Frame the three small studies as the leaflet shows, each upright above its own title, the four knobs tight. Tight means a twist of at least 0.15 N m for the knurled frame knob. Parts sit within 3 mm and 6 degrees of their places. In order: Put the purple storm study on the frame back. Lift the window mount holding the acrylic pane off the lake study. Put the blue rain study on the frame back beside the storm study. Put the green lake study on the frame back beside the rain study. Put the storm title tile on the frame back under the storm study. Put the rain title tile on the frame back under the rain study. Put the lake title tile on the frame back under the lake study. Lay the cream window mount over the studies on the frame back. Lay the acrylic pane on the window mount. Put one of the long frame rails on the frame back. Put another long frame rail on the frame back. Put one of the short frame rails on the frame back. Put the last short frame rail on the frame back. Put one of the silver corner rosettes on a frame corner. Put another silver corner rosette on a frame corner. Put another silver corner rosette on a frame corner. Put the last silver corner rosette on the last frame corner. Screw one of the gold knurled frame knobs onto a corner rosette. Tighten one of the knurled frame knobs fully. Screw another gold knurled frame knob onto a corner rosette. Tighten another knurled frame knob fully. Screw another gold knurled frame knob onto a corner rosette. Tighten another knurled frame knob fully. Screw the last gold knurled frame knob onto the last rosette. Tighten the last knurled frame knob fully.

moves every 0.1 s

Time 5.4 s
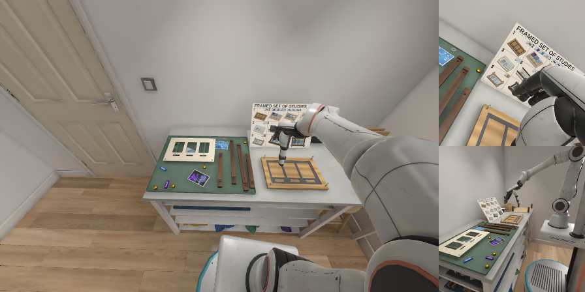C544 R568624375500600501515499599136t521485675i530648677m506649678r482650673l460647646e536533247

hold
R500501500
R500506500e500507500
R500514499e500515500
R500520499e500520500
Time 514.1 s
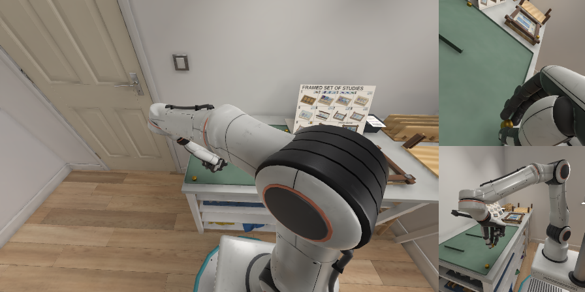C544 R490627352500600500600500496012t522549677i534581678m509583679r486558581l469559573e524535277

R501490500
hold
Rr499502499
hold
hold
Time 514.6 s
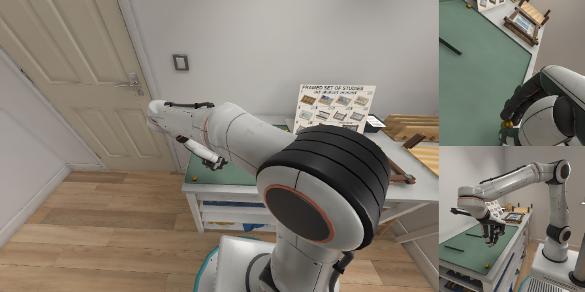C544 R490626352500600500600500496012t522549677i534581678m509583679r485561580l469559572e524535276

R504499501500496500500
R510498504500491500500
R519496509500482500500
R527496514500473500500
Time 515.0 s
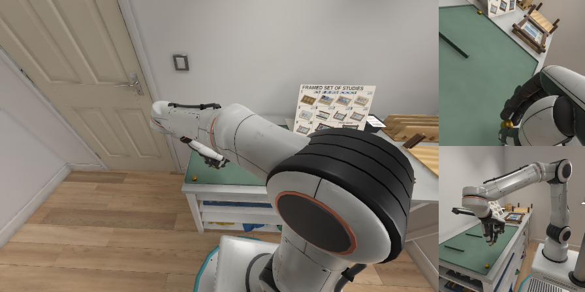C544 R494625354500600499599500511012t522549677i534581678m509583679r485561580l469559572e527534273

R534496518500465500500
R538497520501460501500
R540497520501458501500
R539498519501460500500
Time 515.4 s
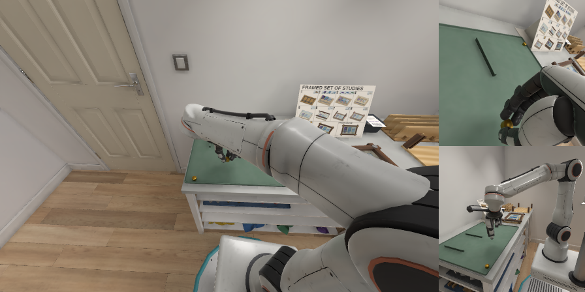C544 R509625363499600498578502563012t522549677i534581678m509583679r485561580l469559572e541532257

R536498518502464500500
R532498516502468500500
R528498514502471500500
R525498512502476501500
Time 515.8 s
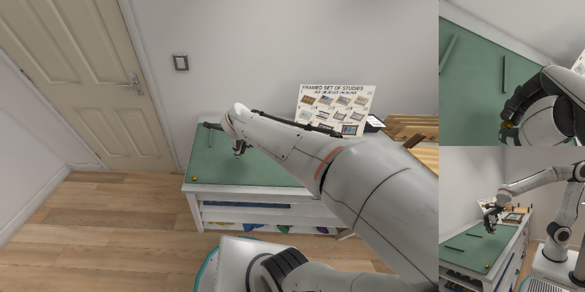C544 R522625370500600497537502593012t522549677i534581678m509583679r485561580l469559572e545533245

R521498509502481501500
R518498509502483500500
R518498509502483500500
R518498509502483501500
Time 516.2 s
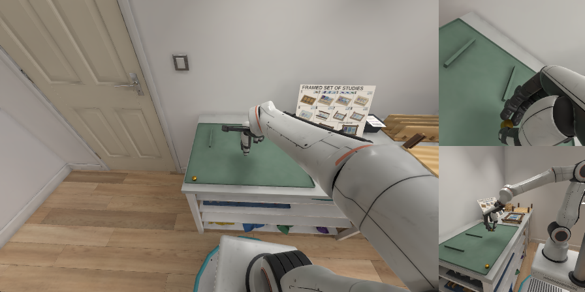C544 R530625374500600498509502600012t522549677i534581678m509583679r485561580l469559572e542533244

R518498509501484501500
R518499509501484500500
R518500509501484500500
R517499508501484501500
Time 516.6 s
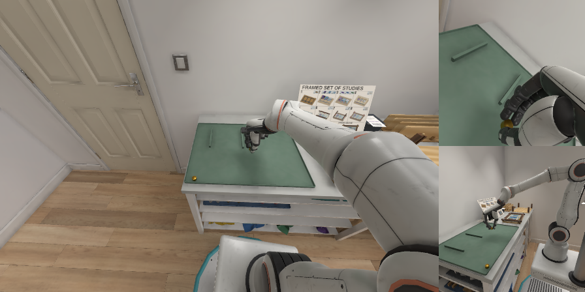C544 R537624379501600500484501599012t522549677i534581678m509583679r485561580l469559572e540533249

R518499508500483501500
R520499510500480500500
R521500511500478500500
R521500511500478501500
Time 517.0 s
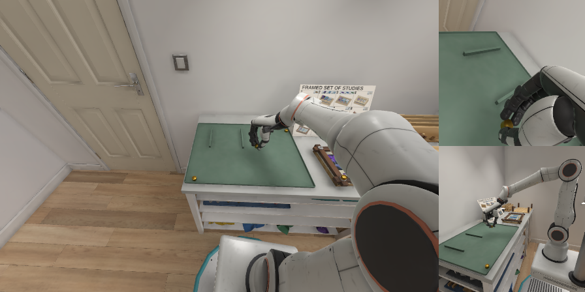C544 R545624383501600500456500590012t522549677i534581678m509583679r485561580l469559572e541532260

R524500513500476501500
R529500515500471501500
R532500516499467500500
R533501517499467500500t501514496m499491496
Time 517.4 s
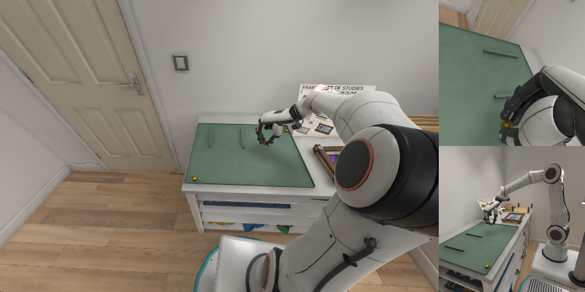C544 R557624389500600501423500563012t522549677i534581678m509583679r485561580l469559572e549535280

R530501516499469500500
R524501512499476500500
R515500507498485500500
R507500502498493500500
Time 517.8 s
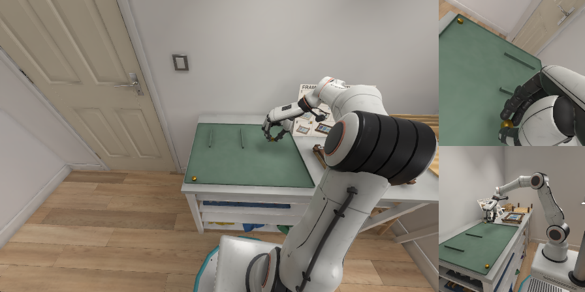C544 R567624395500600501405499532011t523549677i534581678m508583678r485561580l469559572e558543297

hold
hold
hold
hold
